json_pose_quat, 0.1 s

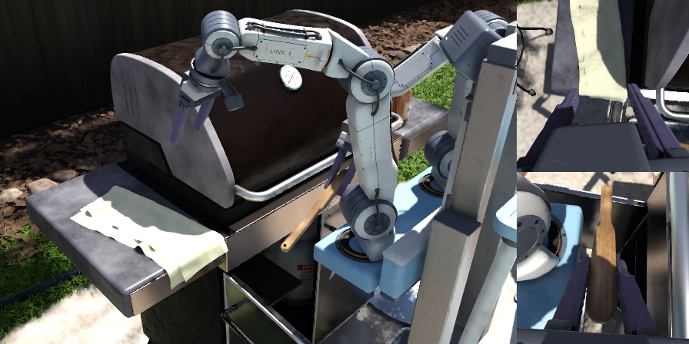R 411 139 963, 0 56 -83, 100 0 0, 30. L 553 473 1188, 42 7 -90, 17 -99 0, 61. Camera -244 1031 1673, 62 -59 -52, -69 -72 0
{"right": {"position": [0.411, 0.139, 0.963], "rotation": [0.208, -0.676, -0.675, -0.209], "gripper": 0.030}, "left": {"position": [0.553, 0.473, 1.188], "rotation": [0.016, -0.972, -0.082, -0.219], "gripper": 0.061}}

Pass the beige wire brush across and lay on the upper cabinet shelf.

{"right": {"position": [0.411, 0.139, 0.936], "rotation": [0.209, -0.676, -0.675, -0.210], "gripper": 0.020}, "left": {"position": [0.553, 0.473, 1.161]}}
